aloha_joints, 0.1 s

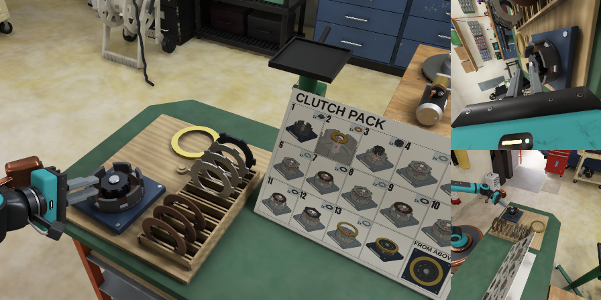R joints -46 -16 122 -74 47 -5, 557 287 1024, 92 -6 -39, -40 -8 -91, 16. Base. Camera 239 -284 1629, 62 44 -65, 57 -82 -1
[-0.802, -0.280, 2.138, -1.283, 0.825, -0.083, 0.14, 0.000, 0.000, 0.000]

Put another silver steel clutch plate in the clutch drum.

[-0.704, -0.225, 1.995, -0.942, 0.890, -0.482, 0.14, 0.000, 0.000, 0.000]
